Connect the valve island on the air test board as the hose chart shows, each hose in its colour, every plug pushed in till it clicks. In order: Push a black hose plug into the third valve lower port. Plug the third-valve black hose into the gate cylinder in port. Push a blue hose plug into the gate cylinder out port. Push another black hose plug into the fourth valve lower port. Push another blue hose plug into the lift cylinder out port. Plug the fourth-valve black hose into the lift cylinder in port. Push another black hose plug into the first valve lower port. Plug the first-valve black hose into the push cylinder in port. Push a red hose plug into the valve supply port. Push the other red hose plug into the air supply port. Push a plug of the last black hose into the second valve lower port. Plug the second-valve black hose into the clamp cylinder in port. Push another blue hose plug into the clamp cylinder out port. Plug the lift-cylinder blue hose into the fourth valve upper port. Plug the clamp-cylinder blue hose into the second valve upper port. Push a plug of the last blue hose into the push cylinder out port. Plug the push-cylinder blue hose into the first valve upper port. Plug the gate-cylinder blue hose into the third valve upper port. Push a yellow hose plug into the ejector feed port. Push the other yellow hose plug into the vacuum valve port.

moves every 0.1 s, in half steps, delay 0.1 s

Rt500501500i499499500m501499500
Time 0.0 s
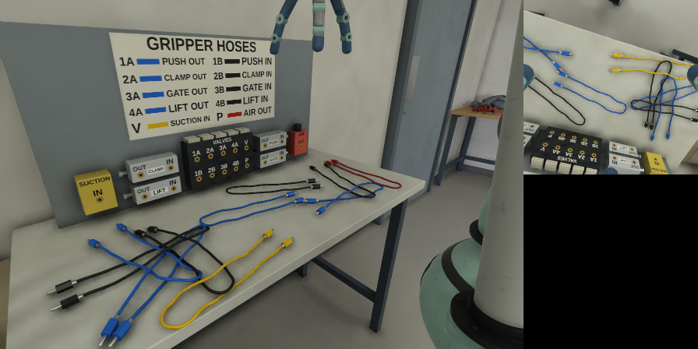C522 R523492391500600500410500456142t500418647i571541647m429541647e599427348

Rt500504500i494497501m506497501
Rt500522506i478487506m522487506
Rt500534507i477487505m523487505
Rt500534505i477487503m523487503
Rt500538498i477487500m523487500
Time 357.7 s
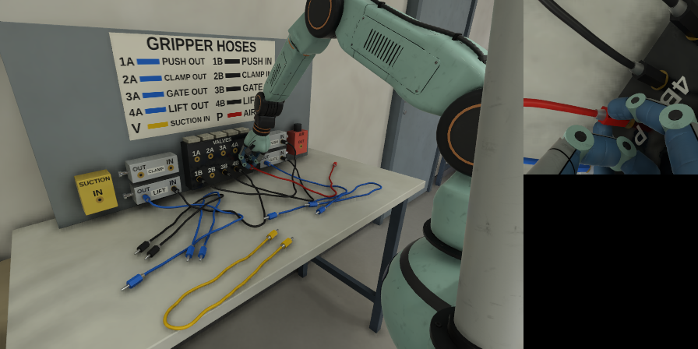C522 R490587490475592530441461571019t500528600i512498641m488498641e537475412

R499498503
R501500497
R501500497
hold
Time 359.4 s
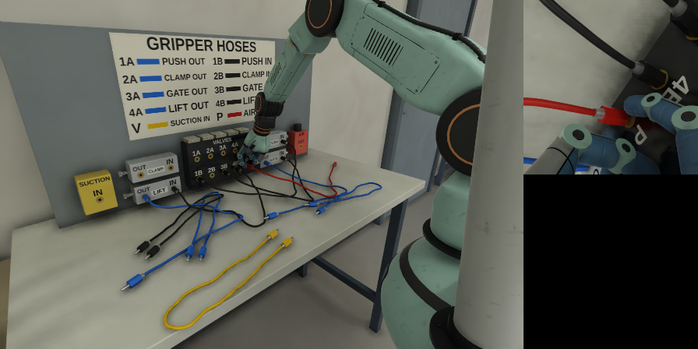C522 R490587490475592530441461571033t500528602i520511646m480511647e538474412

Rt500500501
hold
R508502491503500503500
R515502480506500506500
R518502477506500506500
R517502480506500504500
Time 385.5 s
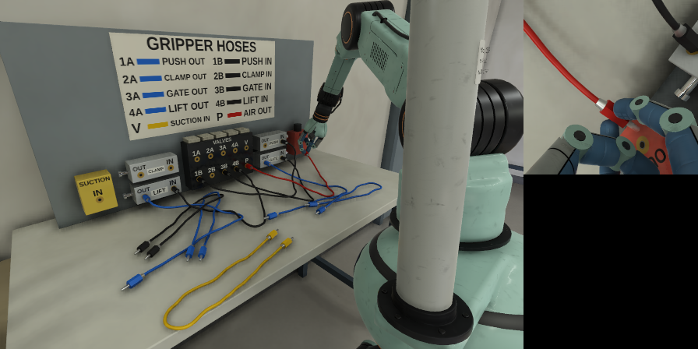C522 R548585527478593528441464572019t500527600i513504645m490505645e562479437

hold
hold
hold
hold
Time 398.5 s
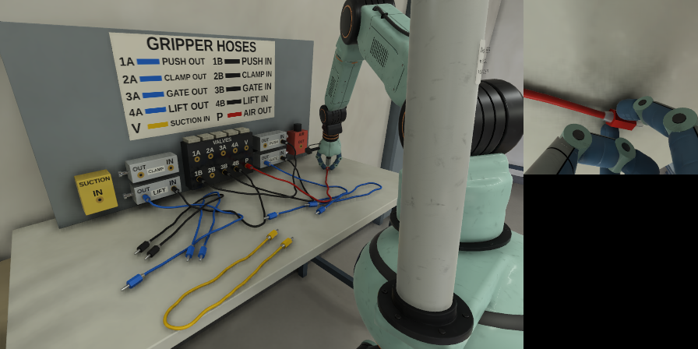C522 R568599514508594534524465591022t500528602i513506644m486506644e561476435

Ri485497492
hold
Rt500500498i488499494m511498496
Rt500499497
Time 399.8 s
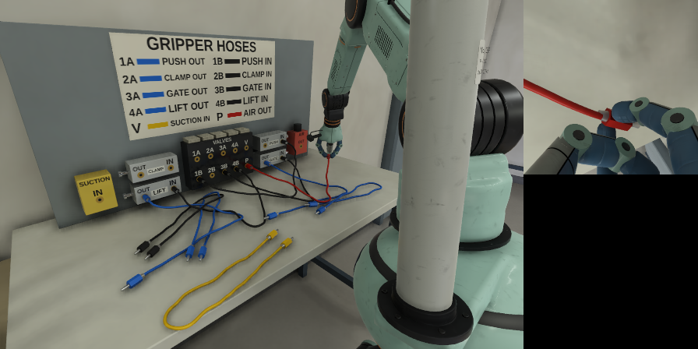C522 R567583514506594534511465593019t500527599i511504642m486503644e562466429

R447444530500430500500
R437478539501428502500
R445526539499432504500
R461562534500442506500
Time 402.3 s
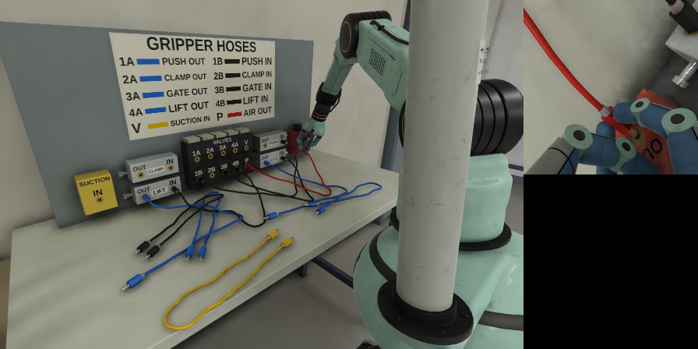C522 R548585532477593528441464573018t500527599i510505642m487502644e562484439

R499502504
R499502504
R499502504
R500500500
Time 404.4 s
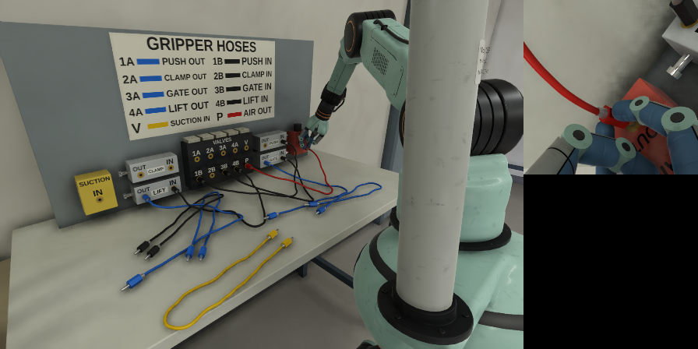C522 R549582534470590531437457565019t500527599i512504643m488501643e565483439

Rt500501502
Rt500501502
hold
Rt500499498
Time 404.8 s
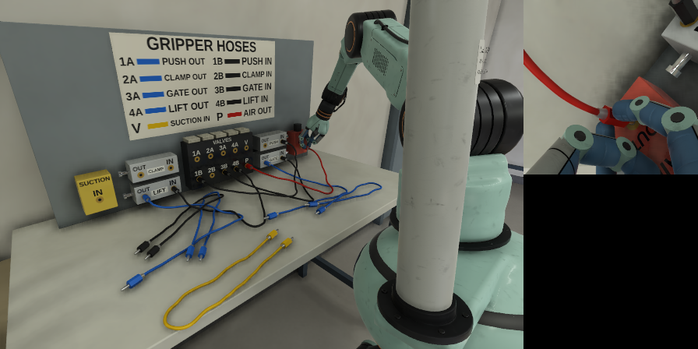C522 R549582534470590531437457565019t500528601i512504643m488501643e565483439

hold
R499498503503504501500
R497498505503506501500
R496498506
R492498509500502500500
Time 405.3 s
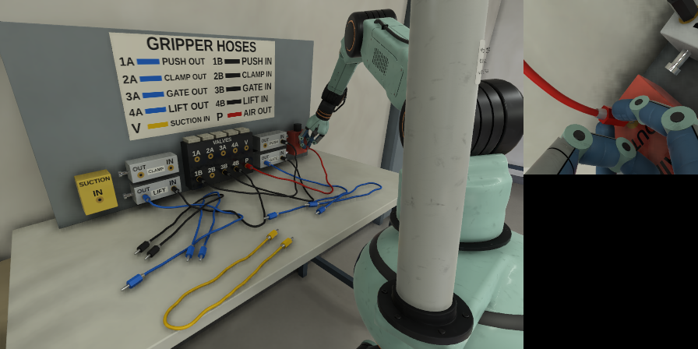C522 R549582535470590533439456566019t500527599i512503643m488501643e565483439

R489498512
R488498514
R490498514
R490496514
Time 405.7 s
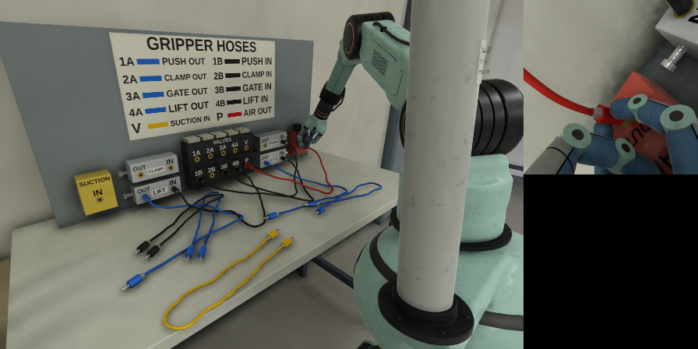C522 R548582536471590533440456567019t500527599i513501642m488499643e564485439

hold
hold
R500498500
R503500497
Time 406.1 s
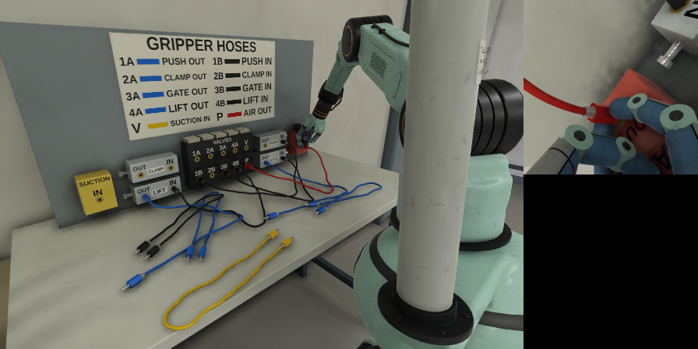C522 R547581538471590533440456567019t500527599i513500642m488499642e564486440

hold
hold
R500498500
hold
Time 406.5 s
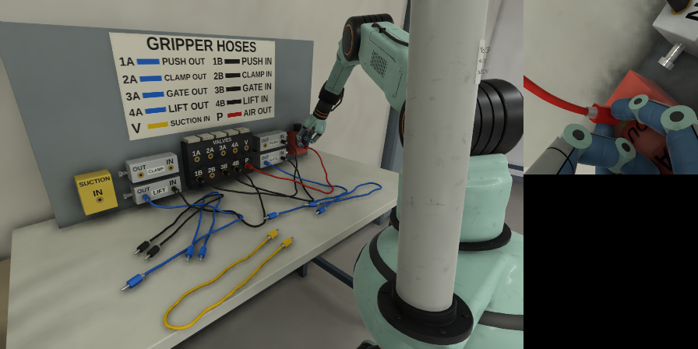C522 R547582537471590533440456566019t500527599i513502643m488500643e564485440

hold
R509500489499502498500
R517500475497504497500
R513504468494504496500
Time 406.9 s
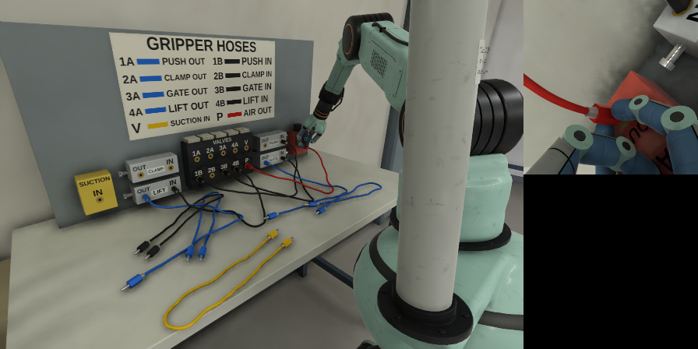C522 R548582536471590533440456567019t500527599i512503643m488501643e564484439

R505512465492504494500
R499514465494506494500
R496512468494506496500
R496506480495502497500
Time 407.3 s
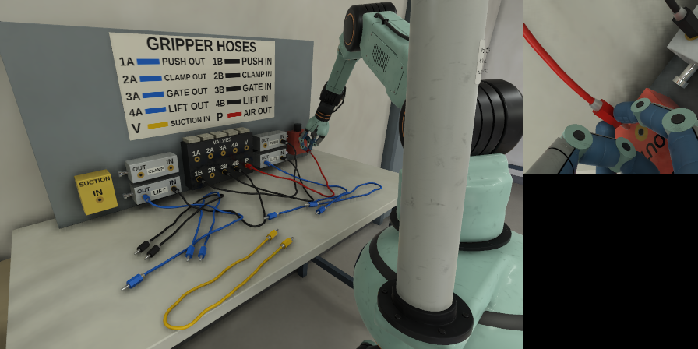C522 R550584529476592530441462571019t500527599i511506643m488501643e563479437

hold
hold
hold
R508470491501510497500
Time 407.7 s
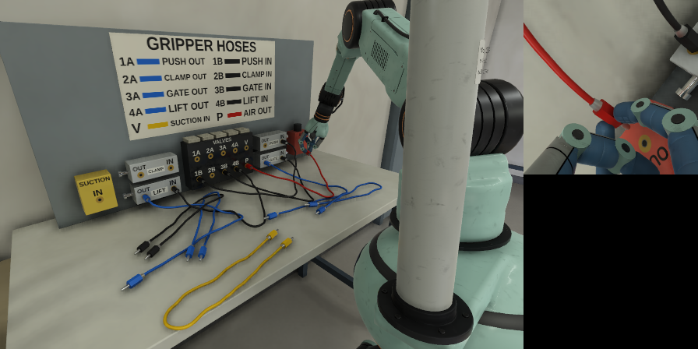C522 R549584526477593528441464572018t500527599i511506643m488501643e563478436

R517442482505522496500
R522428478507528496500
R529430478508532498500
R539440477508536498500
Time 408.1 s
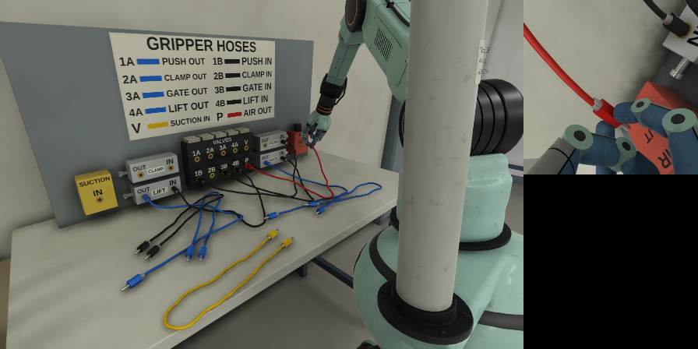C522 R552574523483592534451462578018t500527599i511506643m488501643e562468430

R551456477506540498500
R556490479504542499500
R554528484503540501500
R537558492501536502500
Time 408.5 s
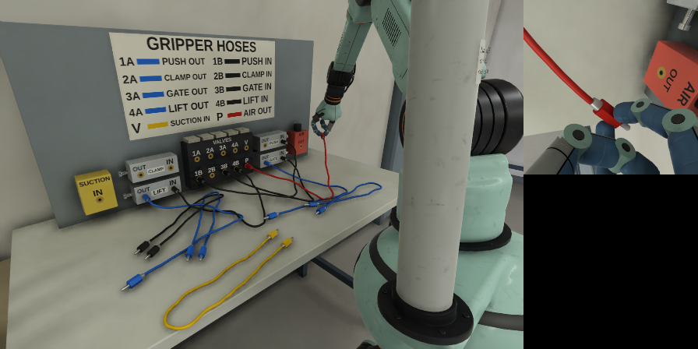C522 R563565518495591542475458587018t500527599i511506643m488501643e563457422

R522574495499532503500
R510580497499528504500
R506578498502526506500
R504578499501520504500
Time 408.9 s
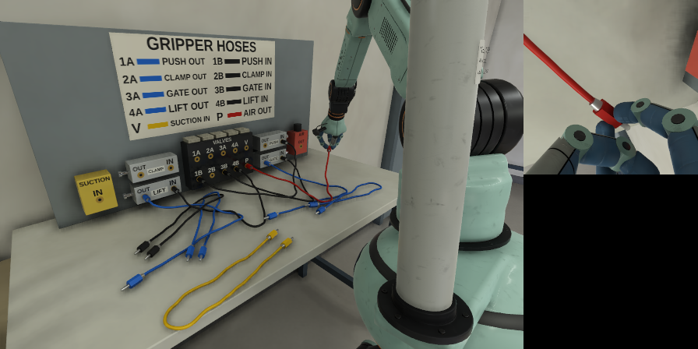C522 R569580517503591542499458591018t500527599i511506643m488501643e563464427

R502572499499514504500
R500560500499508503500
R500542500
R500522500
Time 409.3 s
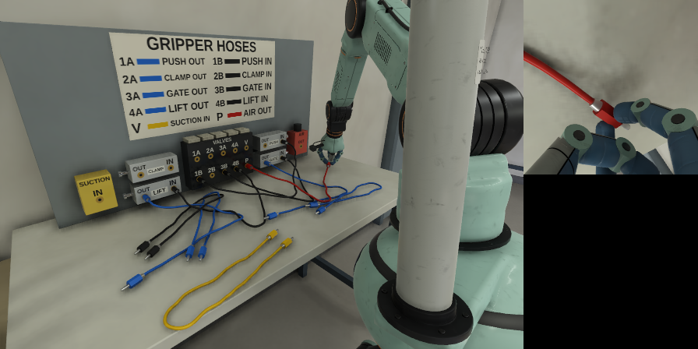C522 R569596517505591542511458590018t500527599i511506643m488501643e563473434

hold
hold
hold
hold
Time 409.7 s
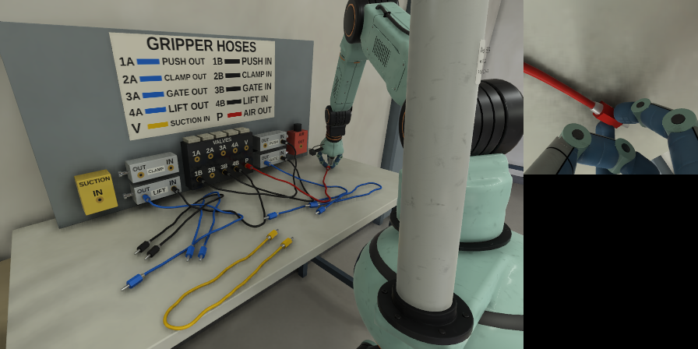C522 R569598517505591542510458590019t500527599i511506643m487501644e563475435

hold
hold
Rt500500499i506503499m494504499
hold
Rt500500501i506503499m494503499
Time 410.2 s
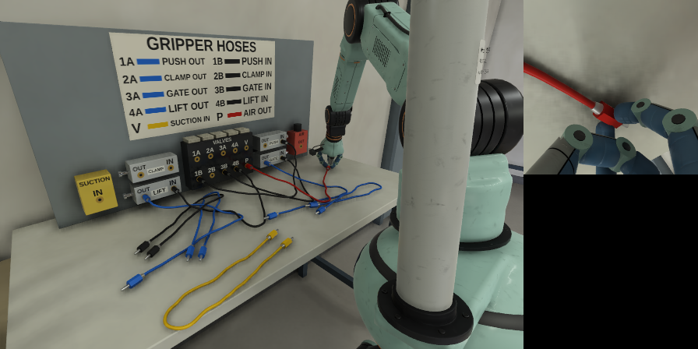C522 R569598517505591542510458590020t500527599i511507642m487502643e563475435

R500500500i508505501m492506501
Rt500501502i506504503m495506503
Ri502502503m498505503
Rt500501502i499500503m501503503
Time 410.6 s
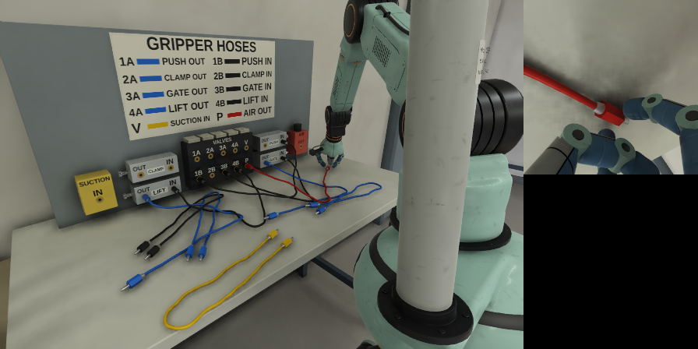C522 R569598517505591542510458590033t500527600i520511643m479508643e563475435

Ri499499503
Rm502501501
Rt500500501
hold
hold
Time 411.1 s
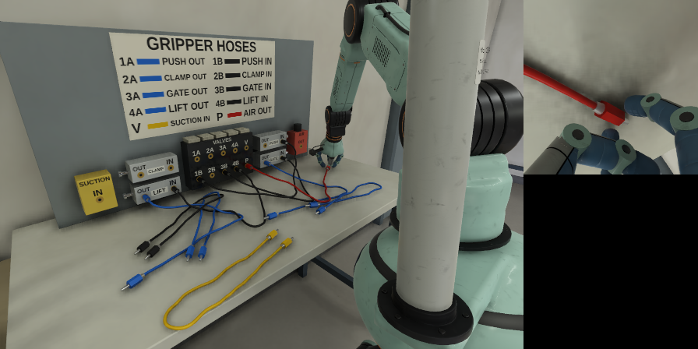C522 R569598517505591542510458590034t500529602i520511647m480511646e563475435

R498502494502510499500
R496502489502520499500
R494502489500522500500
R495502491500522500500
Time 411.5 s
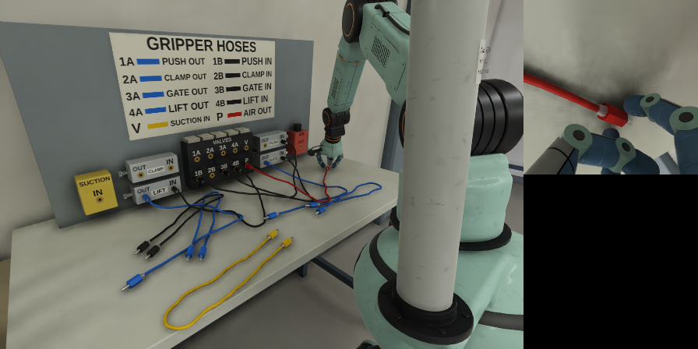C522 R569599516508590542517457589033t500529603i520511647m480511646e561475434

R494502489500524500500
R494502489500522500500
hold
R499502498500504500500
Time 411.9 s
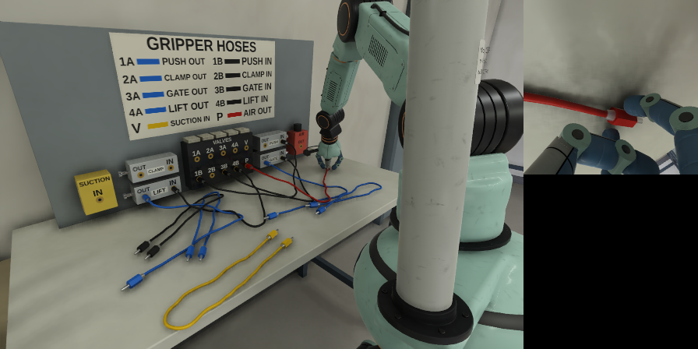C522 R568599513514591540531458585033t500529603i520511647m480511646e559475434

hold
hold
R497500499
R496500499
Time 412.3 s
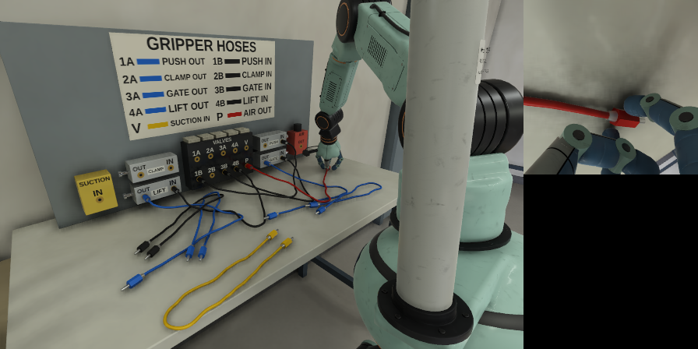C522 R568600513515591540533458584033t500529603i520511647m480511646e558475434

hold
hold
hold
hold
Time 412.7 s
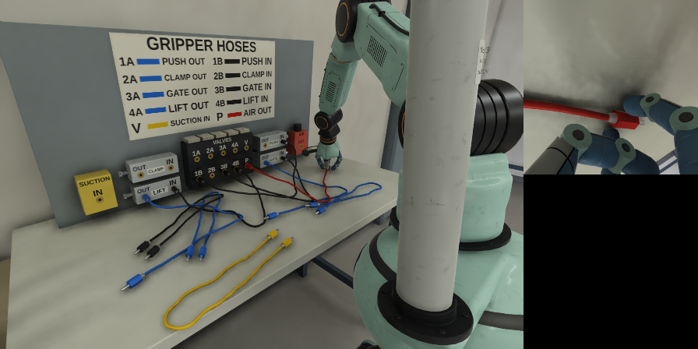C522 R567600513515591540533458584033t500528603i520511647m480511646e558475434

Ri493496500m507496501
Ri487492494m513492494
Ri487492494m513492494
Ri487493493m513492493
Ri486495492m514495492
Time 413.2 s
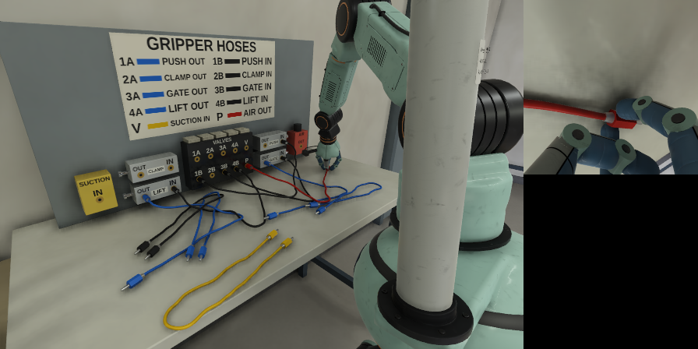C522 R567600513515591540533458584023t500529603i514506645m486506645e558475434

Ri486497492m514496492
Ri486498493m514497493
Rm514498494
hold
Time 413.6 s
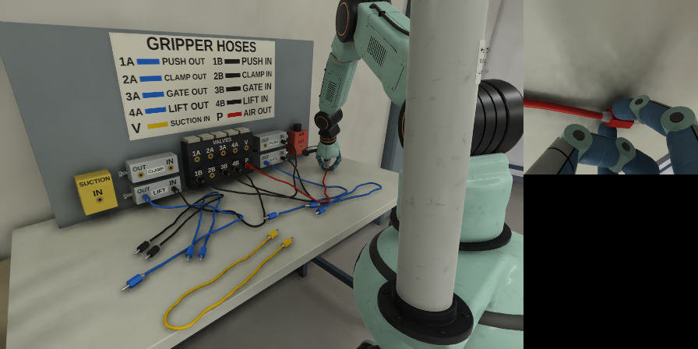C522 R567599513515591540533458584021t500528603i513504644m487504644e558475434

hold
hold
R503476503
R507454508
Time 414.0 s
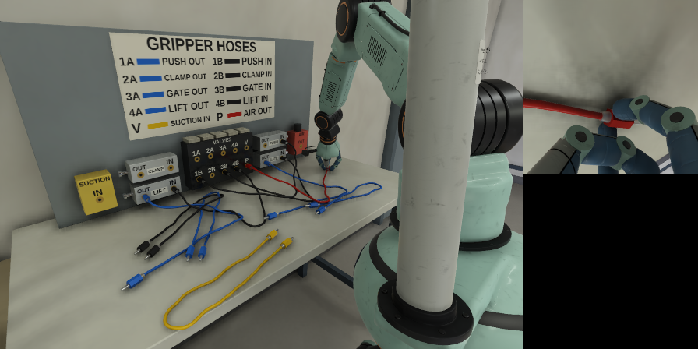C522 R567599513515591540533458584021t500529603i513504644m487504644e558475434

R512454517496494501500
R516462524492484502500
R521464537487474504500
R517458545482466504500
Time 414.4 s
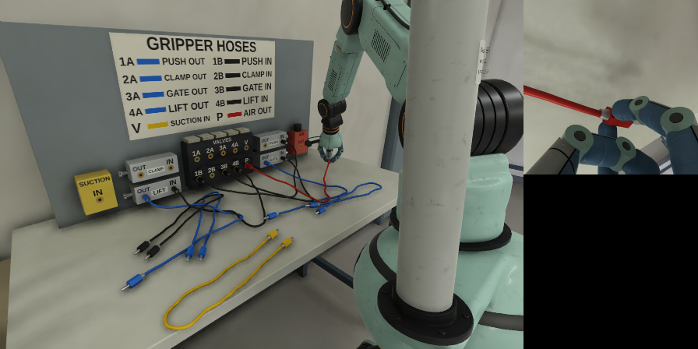C522 R570590516512592538529460587020t500529603i512504643m488503644e561471432

R496446539488450502500
R471434528498434501500
R454432513503426501500
R445442505505424503500
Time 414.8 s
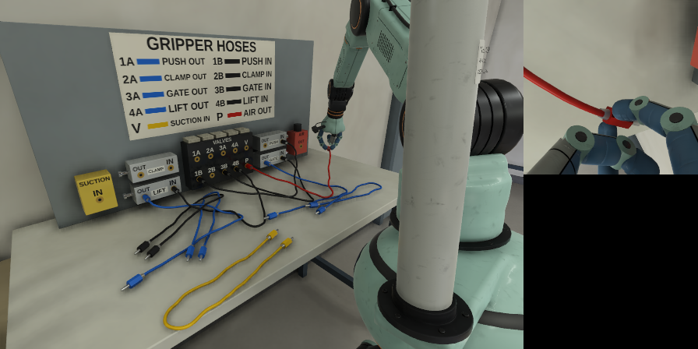C522 R569579524499595533495467594019t500528603i512504643m488503644e565470432

R455484498510432505500
R470530493513444508500
R475556495514460510500
R469560502513472508500
